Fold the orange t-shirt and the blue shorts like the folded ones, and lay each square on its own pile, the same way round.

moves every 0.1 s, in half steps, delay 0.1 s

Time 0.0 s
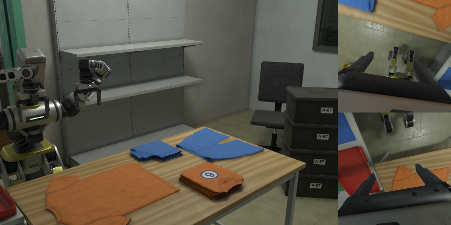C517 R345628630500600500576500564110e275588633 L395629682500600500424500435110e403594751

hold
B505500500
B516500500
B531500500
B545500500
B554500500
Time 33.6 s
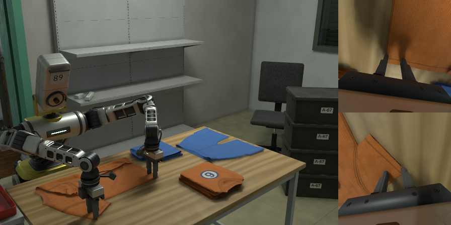C517 R425694540500600500564500424035e359630566 L478694618500600500435500576034e470629689

hold
hold
hold
R500504500500500500497 L500504500500500500497
R500504500500500500508
R500506500501500502497 L500504500500500500497
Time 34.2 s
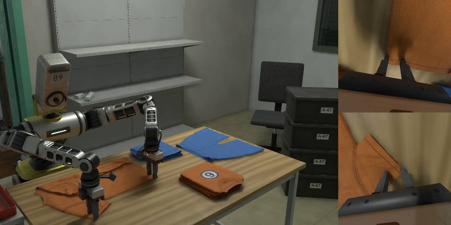C517 R425694540500600499564499423033e358630566 L478694618500600500435500576031e470629689

hold
R500504500500500500497 L500506500500500500497
hold
R500506500500500500497 L500504500500500500497
hold
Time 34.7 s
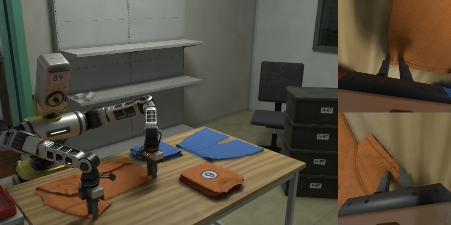C517 R425694540500600499564499423023e358630566 L478694618500600500435501576022e470629689

R500504500501500502497 L500506500500500500497
hold
R500506500500500500497 L500504500501500502497
hold
R500506500500500500497 L502506499500500500497
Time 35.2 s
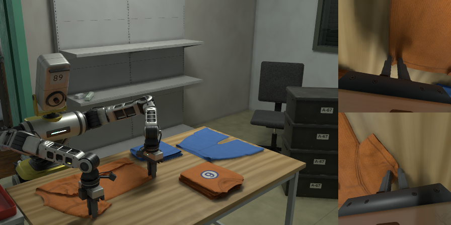C517 R425694540500600499564499423017e358630566 L478694618500600500435500576017e470629689

hold
R500506500501500502497 L500504500500500500497
hold
R500506500501500502497 L500506500500500500497
hold
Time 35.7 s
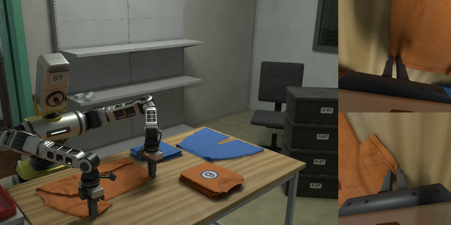C517 R425694540500600500564500423008e359630566 L478694617500600499436501576007e470629689

R500506500500500500497 L501504502502500499497
hold
hold
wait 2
R500506500500498500496 L502506499501500502508
hold
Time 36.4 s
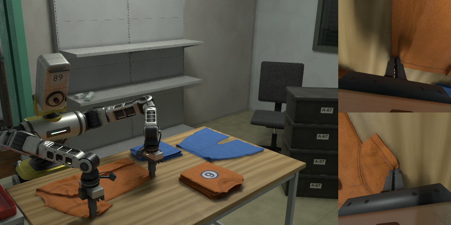C517 R425694540500600499564499423003e358630566 L478694618500600500436500576004e470629688

R500506500501500502500 L501504502500500500508
R500506500501500502508
hold
R500506500500500500508
hold
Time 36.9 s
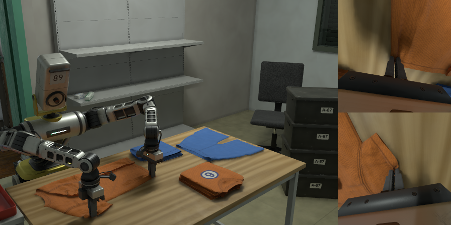C517 R425694540500600500565499424004e358630566 L478694618500600500436500576005e470629689

hold
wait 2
R500486500500500500506 L500496500500500500506
R496468502499500498500 L501486502497500499500e497488503
R493456505497500497500 L499482503497500497500
R491454510496500495500 L495482504496500495500
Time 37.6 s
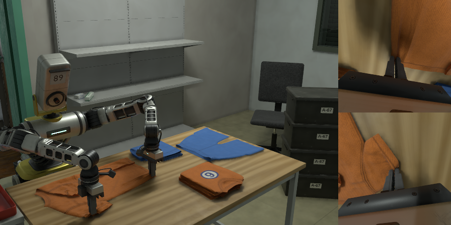C517 R424688540501600498565498424004e356626566 L478692618501600498436502576005e469627690

R489456515496500495500 L495484504496500495500
R482456520495500498500 L494482507494500496500
R479456524495500498500 L492482508494500496500
R477456527496500495500e460452503 L491484510494500496500
R473458529495500493500 L491484510496500495500
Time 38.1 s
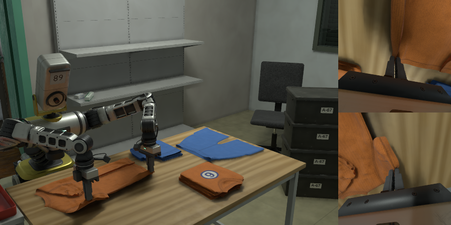C517 R420676546505600494564492424004e347615565 L476687620505600493436508576005e469626695

R472458531494500496500 L491484510496500495500
R471460534494500496500 L490484513493500494500
R470460536494500496500 L488484514493500494500
R467460540493500494500 L488484514493500494500
R463462541493500494500 L488486514493500494500
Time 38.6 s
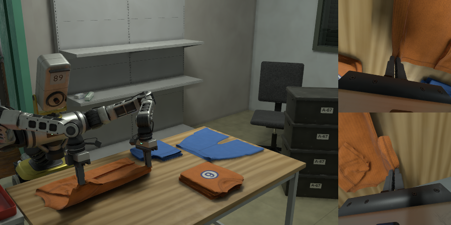C517 R411665555511599487564484425004e334603567 L473683623511599488436516575005e468625702

R460470545493500494500 L487490516493500494500
R458480550494500496500 L485490517493500494500
R456494551494500496500e453470517 L483496518493500494500
R456504551493500494500 L484500519494500496500
R459516547493500494500 L487504516493500494500
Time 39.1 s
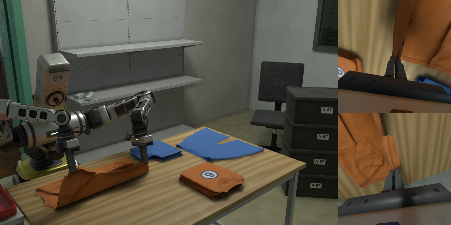C517 R400661569516597481563475426004e320595571 L469681628516597482437524574005e467627710

R462526544495500493500 L486508514493500494500
R467532540496500495500 L488510514493500494500
R470534536494500496500e483504496 L490510513493500494500
R471534534494500496500e487506495 L490512513494500496500e496508521
R470534532494500496500e489498500 L490512513494500496500
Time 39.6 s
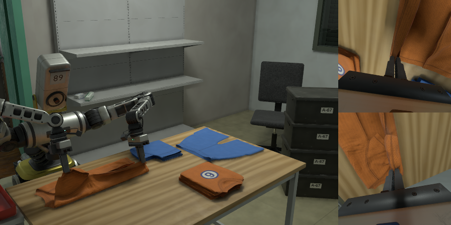C517 R390669579521595475561468428004e314594571 L466683631521595475439532572005e466630716

R474532530493500494500 L489510511494500496500
R475536530494500496500e502500499 L491510510494500496500
R478538524497500497500e508510488 L492512508496500495500
R481538521496500495500e511508491 L494512507496500495500
R485536517496500495500 L494512507496500495500
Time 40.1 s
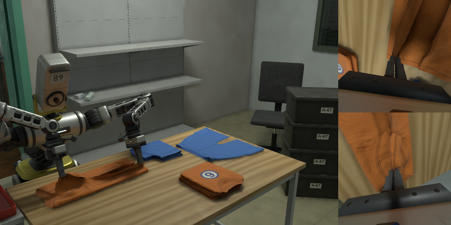C517 R384679586525592471559461430004e315595571 L464686634525592471440538571005e466633720

R490536513497500497500 L496512506495500498500
R494534507497500497500 L499512503497500497500
R497532503497500497500 L498510501497500497500
R498518501 L498506501
R498506501
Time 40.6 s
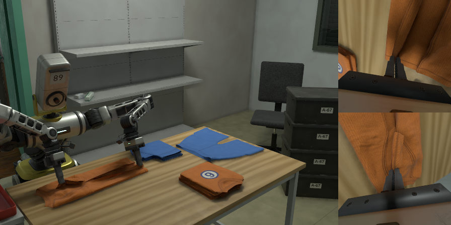C517 R382687588527591468559458431004e320595571 L463689635527591468441542569005e465635722

hold
hold
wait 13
R500500500503500503536 L500500500503500503536
R500500500509500507500 L500502500509500507500
R502502499513500510500 L502502499513500510500
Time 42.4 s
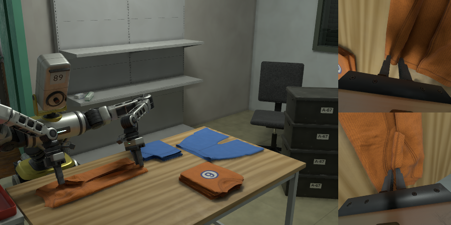C517 R382687589525592471559462429039e320596570 L463689635525592471440539571040e466634721

R500502500514500512500 L500500500514500512500
R500500500514500512500 L500500500513500510500
R500500500510500509500 L500502500510500509500
R500500500506500504500 L500502500507500506500
L500500500
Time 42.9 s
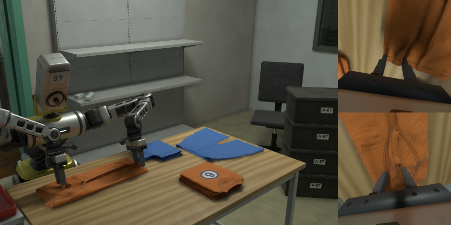C517 R382687589517597480562474426040e319599567 L463689635517597480438526574041e467632717

R500500500
hold
R500500500501500502500
R501502497505500507500 L500500500506500504500
R505504496510500509500e506508493 L499500498511500511500
R505506496515500511500 L498502496514500514500
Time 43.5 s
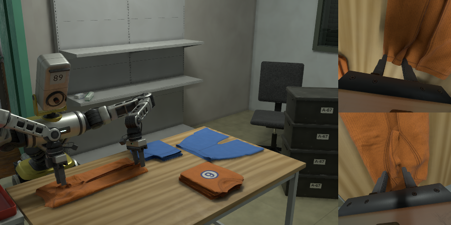C517 R382688588514598483563478425040e319600566 L463689635514598483437522575041e467630714

R505504496517500515500 L497502497517500515500
R506504498519500516500 L499502498519500516500
R504504498520500518500 L499502498522500517500
R502504499520500518500 L497500497522500517500e501482456
R502502504519500516500 L495500498519500516500
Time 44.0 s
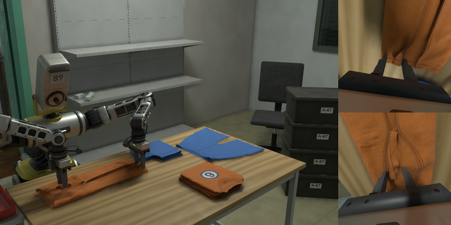C517 R384689587500600500564500423040e323607561 L462690634499600501435499576041e468627704

R498502510513500510500 L493500503511500511500
R494500518 L490502506
R488500529 L482500514
R482500535497500499500 L476498521
R476500542497500499500e499478513 L474500526
